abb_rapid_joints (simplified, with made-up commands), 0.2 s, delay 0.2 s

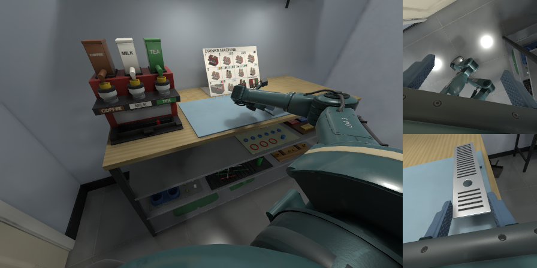R joints 86 69 -95 76 -150 101 105, 443 -677 60, -16 -89 -44, -99 17 1, 57. L joints 147 79 -116 109 -69 114 -108, 340 400 193, 0 -1 -100, 65 -76 1, 110. Torso joints 233. Base. Head -34 38. Camera 101 -48 373, 65 -44 -62, -56 -83 0
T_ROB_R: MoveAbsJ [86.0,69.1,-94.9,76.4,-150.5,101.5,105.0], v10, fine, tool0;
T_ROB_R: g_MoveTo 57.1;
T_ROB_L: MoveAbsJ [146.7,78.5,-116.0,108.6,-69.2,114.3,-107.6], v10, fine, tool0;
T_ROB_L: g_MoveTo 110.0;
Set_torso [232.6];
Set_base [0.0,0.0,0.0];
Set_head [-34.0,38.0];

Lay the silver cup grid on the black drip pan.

T_ROB_R: MoveAbsJ [86.4,69.2,-94.8,76.6,-150.9,101.9,104.5], v10, fine, tool0;
T_ROB_R: g_MoveTo 47.6;
T_ROB_L: MoveAbsJ [146.7,78.6,-116.0,108.7,-69.3,114.3,-107.6], v10, fine, tool0;
Set_base [0.1,-0.1,0.0];
Set_head [-33.9,37.9];
